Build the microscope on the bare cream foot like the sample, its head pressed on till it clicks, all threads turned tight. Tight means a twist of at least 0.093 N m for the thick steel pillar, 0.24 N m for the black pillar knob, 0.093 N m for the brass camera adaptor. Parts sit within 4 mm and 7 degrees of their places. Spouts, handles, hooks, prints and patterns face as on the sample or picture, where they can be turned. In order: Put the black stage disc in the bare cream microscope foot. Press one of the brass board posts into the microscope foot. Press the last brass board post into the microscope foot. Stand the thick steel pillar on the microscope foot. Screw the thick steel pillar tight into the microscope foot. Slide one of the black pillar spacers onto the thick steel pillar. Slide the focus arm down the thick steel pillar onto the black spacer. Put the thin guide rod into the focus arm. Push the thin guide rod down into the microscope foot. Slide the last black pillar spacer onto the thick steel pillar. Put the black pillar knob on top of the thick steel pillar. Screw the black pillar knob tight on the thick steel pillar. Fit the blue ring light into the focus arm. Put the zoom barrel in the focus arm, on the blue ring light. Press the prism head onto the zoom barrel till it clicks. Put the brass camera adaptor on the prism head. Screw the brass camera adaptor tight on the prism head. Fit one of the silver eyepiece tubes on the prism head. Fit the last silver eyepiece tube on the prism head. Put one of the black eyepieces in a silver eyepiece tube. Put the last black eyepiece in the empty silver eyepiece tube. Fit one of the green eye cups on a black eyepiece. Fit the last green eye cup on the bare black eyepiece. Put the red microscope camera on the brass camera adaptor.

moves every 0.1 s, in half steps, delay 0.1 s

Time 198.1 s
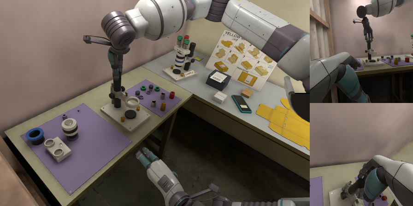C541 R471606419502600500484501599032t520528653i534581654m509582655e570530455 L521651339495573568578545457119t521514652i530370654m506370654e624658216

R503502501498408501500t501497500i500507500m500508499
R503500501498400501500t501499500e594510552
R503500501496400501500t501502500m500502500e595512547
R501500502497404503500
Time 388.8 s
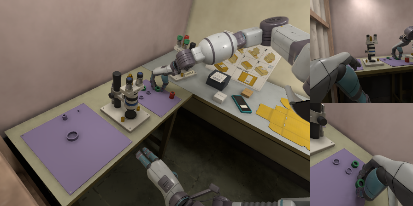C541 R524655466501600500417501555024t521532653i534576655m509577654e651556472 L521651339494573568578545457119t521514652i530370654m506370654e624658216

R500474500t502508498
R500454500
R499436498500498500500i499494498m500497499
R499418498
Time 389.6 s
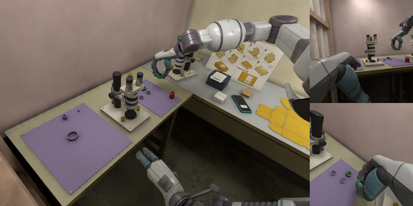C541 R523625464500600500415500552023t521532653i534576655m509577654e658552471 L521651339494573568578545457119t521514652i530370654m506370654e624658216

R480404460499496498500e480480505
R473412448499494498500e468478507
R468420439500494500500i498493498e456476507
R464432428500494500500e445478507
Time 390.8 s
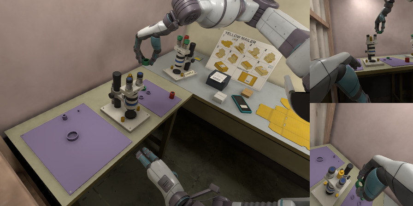C541 R499587419500600500409500542023t521533653i534576655m509577654e620536472 L521651339494573568578545457119t521514652i530370654m506370654e624658216

R457472409500496500500
R459486415e414476477
R463500426498498501500e424478476
R473518446
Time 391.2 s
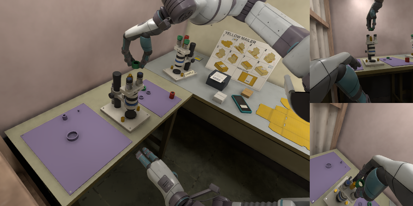C541 R490584401500600500408500540023t521533653i534576655m509577654e601531468 L521651338494573568578545457119t521514652i530370654m506370654e624658216

R482530468500498500500
R493536486
R499524496
R502514499
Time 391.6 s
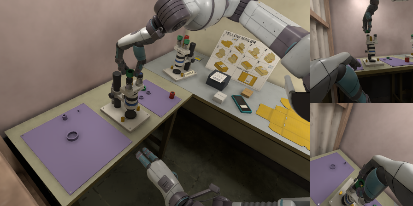C541 R487589397500600500408500539023t521533653i534576655m509577654e596533467 L521651339494573568578545457119t521514652i530370654m506370654e624658216

hold
hold
hold
R498506501501500502500
R496514499501502504500
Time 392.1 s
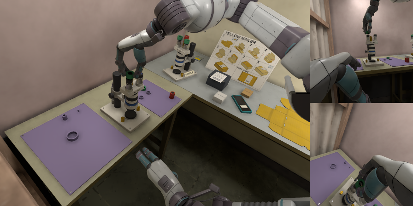C541 R487590397500600500408500539023t521533653i534576655m509577654e596534467 L521651339494573568578545457119t521514652i530370654m506370654e624658216

R496516499
R498512501
R500510500
R502510499
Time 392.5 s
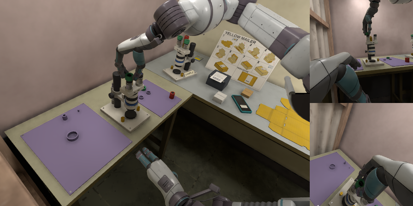C541 R486593397498600500408498540023t521533653i534576655m509577654e595535467 L521651339494573568578545457119t521514652i530370654m506370654e624658216

hold
hold
hold
R500510500t503514497i498490497m499496499
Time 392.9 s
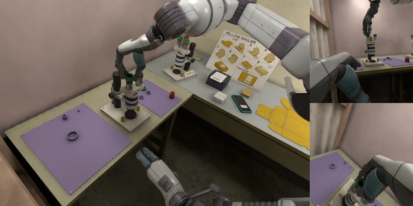C541 R487594397498600500408498540023t521533653i534576655m509577654e595536467 L521651338494573568578545457119t521514652i530370654m506370654e624657216

R500516500t503517496i498489496m499495498
R501518502i498488496
R501518502
hold
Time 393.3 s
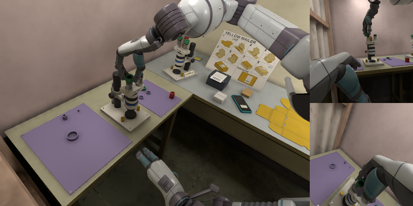C541 R487595397498600500408498540022t521533653i534575655m508576653e595537467 L521651338494573568578545457119t521514652i530370654m506370654e624657216

hold
R500506500t502513498i499492498m500497500e497492499
R500502500t501504499i500497499m500499500
R501502502502502499500t500499500i500501500m500500499
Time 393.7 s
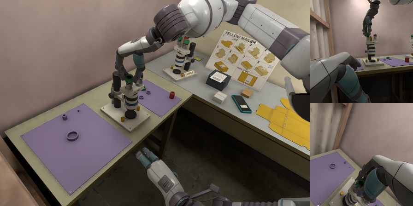C541 R487595397498600500408498540023t521532653i534576655m508576654e595535467 L521651338495573568578545457119t521514652i530370654m506370654e624658216

R501502502m500501500
Ri499501500m500501500
R500500500499502498500t500499500m500501500
R500494500499500498500t500497500i500503500m500503500
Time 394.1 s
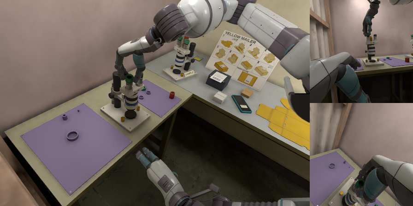C541 R487595397499600501409499542027t521530653i533578655m508578653e595535467 L521651339494573568578545457119t521514652i530370654m506370654e624658216

R500484500500498500500t500493500i500509500m500510501
R500474500t501492500i500513499m500512501
R500466500500498500500t501496500i500510500m500509501
R500472500t501500500i500504500
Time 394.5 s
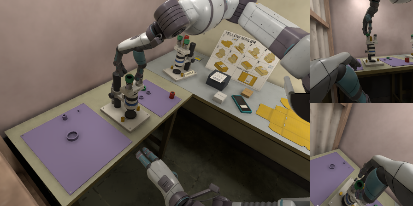C541 R487590397499600501408498540045t521524653i534589654m508589654e595533467 L521651339494573568578545457119t521514652i530370654m506370654e624658216

R500484500t500503500
hold
R498498501m501500500
hold
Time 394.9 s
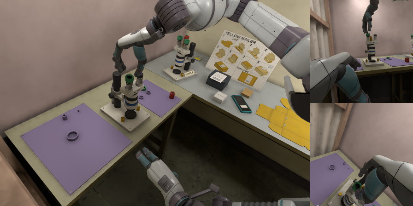C541 R487588397499600501408499540042t522526653i534589655m509589654e595533467 L521651339494573568578545457119t521514652i530370654m506370654e624658216

hold
R501508497504500499500
R503516497510500499500
R502524495512500498500
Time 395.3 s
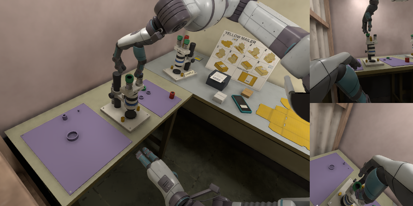C541 R487589397499600504408498540042t522526653i534589655m509589654e594533466 L521651339494573568578545457119t521514652i530370654m506370654e624658216

R502526495511500496500e478498491
R501522497508500497500e485494493
R502512499e495498498
R502504499
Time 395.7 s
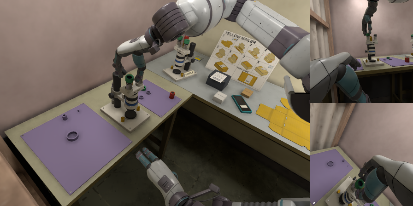C541 R487594396501600510408497540042t522526653i534589655m509589654e591532465 L521651339494573568578545457119t521514652i530370654m506370654e624658216

hold
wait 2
Rt500503500i500496500m500497500
Rt500504500i500495500m500495500
Rt500504500i500495500
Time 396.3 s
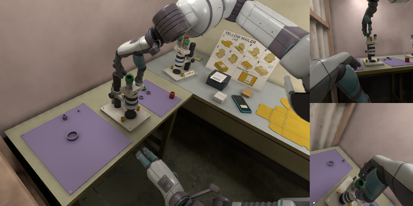C541 R487594396501600509408497540039t522528653i534587655m509588654e591533465 L521651339494573568578545457119t521514652i530370654m506370654e624658216

Rt500504500i500494500m500495500
Rt500503500i500495500m500495500
Rt500503500i500494500m500495500
Rt500504500i500494500m500495500
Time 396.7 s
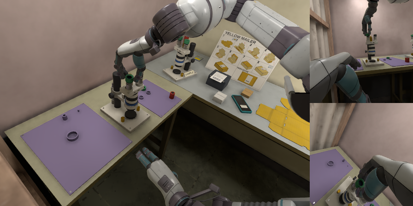C541 R487594396501600509408497540028t522532653i534581655m509582654e591533465 L521651339494573568578545457119t521514652i530370654m506370654e624658216

Ri500499500m500495500
Rt500499500m500495500
Rt500504499i500496499m499499499
Rt500510498i499493498m499497498
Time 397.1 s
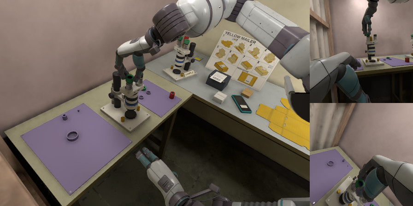C541 R487594396501600509408497540026t522532653i534579655m509578655e591533465 L521651339494573568578545457119t521514652i530370654m506370654e624658216

hold
R501500502496500501500t501511497m500496498
R502498506487500505500t502512497i499494498
R502500506486500507500i499493498m500495498
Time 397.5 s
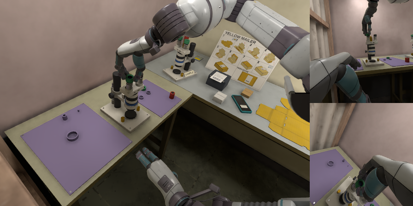C541 R487594396500600506408497540023t521534653i534578655m509578654e593534466 L521651338495573568578545457119t521514652i530370654m506370654e624658216

R502502506491500505500t502513497i499492498m500494498
R501506502
R498506501
R499506498t501514497i499491498
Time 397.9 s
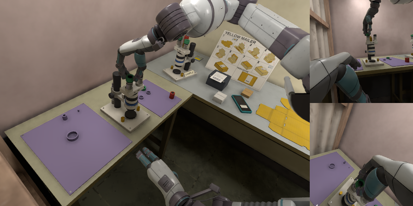C541 R488594397497600502408497540023t522534653i534578655m509578654e596535467 L521651339494573568578545457119t521514652i530370654m506370654e624658216

R500506500t502516496m499493498
hold
Ri498491497
hold
Rt501508499i499495499m500497499
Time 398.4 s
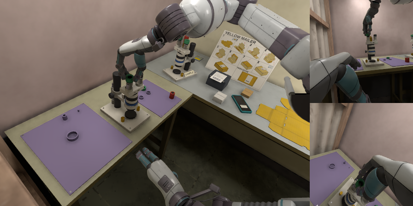C541 R487594397497600502408497540022t522534653i534577655m508577654e596535467 L521651338494573568578545457119t521514652i530370654m506370654e624658216

R501502502t501500500i501500500m501500500
Rt500499500i500501500m500501500
R500502500499502498500i500501500m500501500
Rt500499500i500501500
R500500500500502500500i500501500m500501500
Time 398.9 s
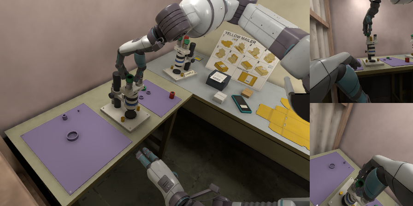C541 R487594397498600502409497541026t522532653i535579655m509579654e595535467 L521651339494573568578545457119t521514652i530370654m506370654e624658216

R500496500t500495500i500505500m500506500
R500488500t500491500i499511500m500512500
R500478500500498500500t500493500i499510499m500510500
R500470500t500497500i499506499
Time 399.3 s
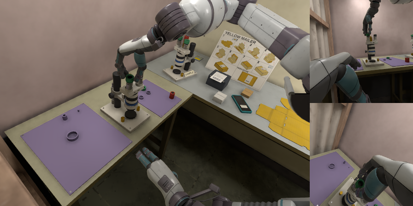C541 R487593397498600502409497541039t522526653i534586655m509587654e595535467 L521651339494573568578545457119t521514652i530370654m506370654e624658216

R500470500500498500500t500501500m500501500e506480500
R500478500e504486501
R500488500e499494498
Re500498500
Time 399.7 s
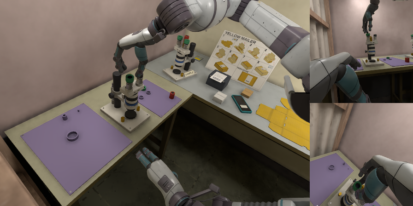C541 R487587396497600502408497540043t522526653i534590654m509590654e596532467 L521651338494573568578546457119t521514652i530370654m506370654e624658216

hold
hold
hold
R500510500504500499500
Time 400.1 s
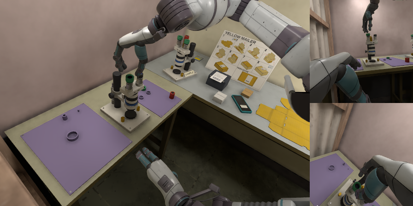C541 R487587397498600502408497540043t522526653i534590654m509590654e596532467 L521651339494573568578545457119t521514652i530370654m506370654e624658216

R501518497509500497500
R501528496513500495500
R500532494511500496500
R501526496508500497500
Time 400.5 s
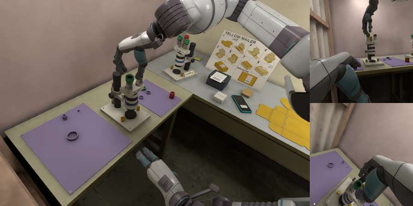C541 R488592396500600509408497540043t522526653i534590654m509590654e592533465 L521651339494573568578545457119t521514652i530370654m506370654e624658216

R500516500
hold
hold
hold
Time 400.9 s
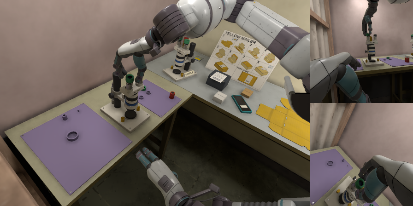C541 R488594396501599510408497540043t522526653i534590654m509590654e591533465 L521651339494573568578545457119t521514652i530370654m506370654e624658216

Rt500502500i500499500m500499500
Rt500505500i500496500m500496500
hold
Rt500504500i500496500m500496500
Rt500504500i500496500m500496500
Ri500496500m500496500
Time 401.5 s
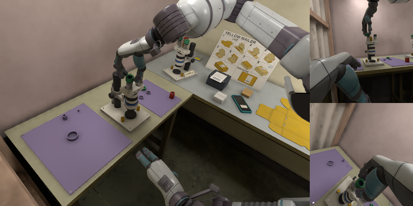C541 R488594396501599510408497540034t522531653i534585654m509585654e591533465 L521651339494573568578545457119t521514652i530370654m506370654e624658216

Rt499504500i500496500m500496500
Rt499504500i500496500m500496500
Ri500496500m500496500
Rt500499500i500501500m500496500
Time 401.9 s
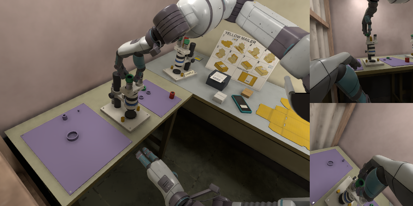C541 R488594396501599510408497540026t521534653i534581654m509581654e591533465 L521651339494573568578545457119t521514652i530370654m506370654e624658216

Rt501504499i500499500m500499500
Rt501510498i499497499m500497499
Rt501516496i499493498m500496498
Rt501511497i499495499
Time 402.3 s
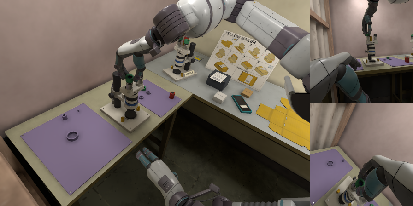C541 R488594396501599510408497540024t522536653i534581654m509580655e591533465 L521651339494573568578545457119t521514652i530370654m506370654e624658216

R500500500498500501500t501511497i499494499m500494498
R501500504491500503500
R503500508483500506500t501511497i499493498e537510515
R503502508487500505500t501512497
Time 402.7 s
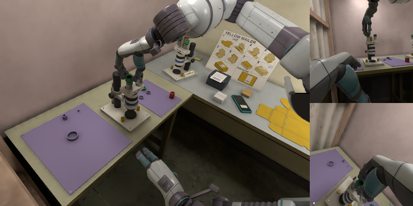C541 R488594396499600506408497540023t522537653i533581655m509580654e594535467 L521651338495573568578545457119t521514652i530370654m506370654e624658216

R499506503t501514497i499492498m500493498
R497508499t501515496m500493497
R497508499t501516496
R500508500
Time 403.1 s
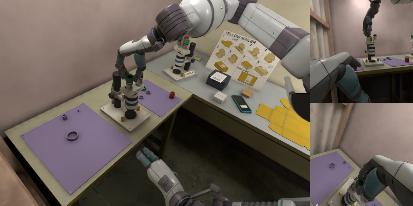C541 R488594397498600502408497540022t522536653i533580655m509579654e596535467 L521651338494573568578545457119t521514652i530370654m506370654e624658216

R501508502
hold
hold
R501504502t501512497i499494498m500495498
R501502502t500504499i500498499m500498499
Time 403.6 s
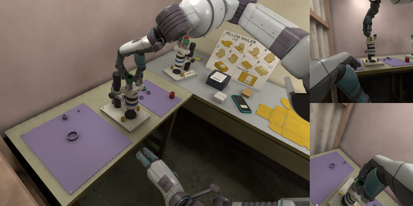C541 R488594397498600502408497540022t522536653i534580655m509579654e596535467 L521651338494573568578545457119t521514652i530370654m506370654e624658216

Rt500499500i500501500m500501500
R498502501500502500500
Rt500499500i500501500m500501500
R500500500500502500500i500501500m500501500
R501494502t500497500i500503500m500503500
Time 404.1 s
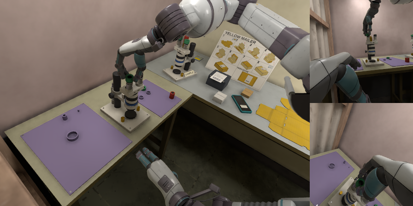C541 R488594397498600502409497541026t521534653i534582655m509581654e595535467 L521651339494573568578545457119t521514652i530370654m506370654e624658216

R500484500500498500500t500493500i500508500m500508500
R500474500t500492500m500509500
R500468500500498500500m500506501
R500472500t500498500
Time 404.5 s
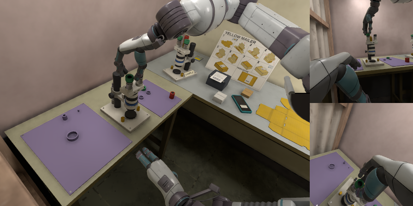C541 R488591397498600502408497540041t521528653i534589655m509589654e596534467 L521651339494573568578545457119t521514652i530370654m506370654e624658216

R500482500
hold
hold
hold
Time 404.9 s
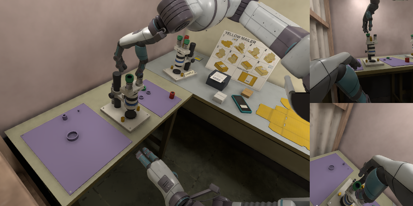C541 R488587397498600502408497540042t521527653i534590655m509590655e596533467 L521651339494573568578545457119t521514652i530370654m506370654e624658216

R490496508499500498500
R477494514499500496500e495490498
R466498523496500495500
R461504527496500495500
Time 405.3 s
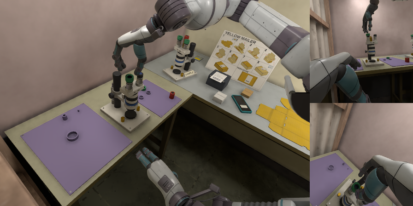C541 R485587399499600501408499540042t521527653i534590655m509590655e595532466 L521651339494573568578545457119t521514652i530370654m506370654e624658216

R467508522
R479512514
R492512507
R499512503
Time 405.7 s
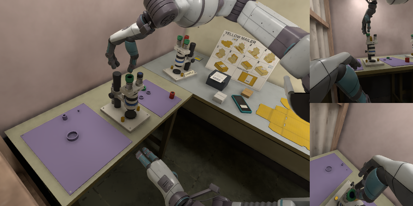C541 R479589403501600500408501540042t521527653i534590655m509590655e593533466 L521651339494573568578545457119t521514652i530370654m506370654e624658216

R500510500
R500510500
R500512500
R500516500
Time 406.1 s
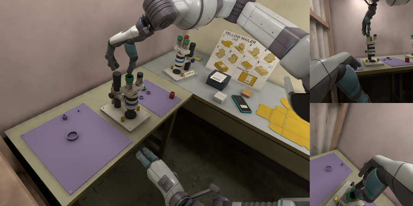C541 R479590403501600500408501540042t521527653i534590655m509590655e593534466 L521651339494573568578545457119t521514652i530370654m506370654e624658216

R500518500
R500520500
R500524500t502498501
R500526500e500502500
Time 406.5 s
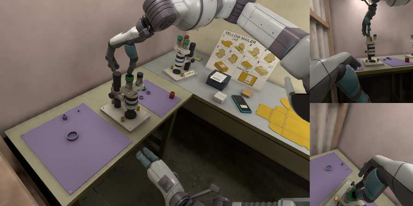C541 R479591403502600500408502540041t519528652i534590655m509590655e593535466 L522651338494573568578546457119t521514652i530370654m506370654e624658216

R498526501t504497501
Rt505496502
Rt506495502
hold
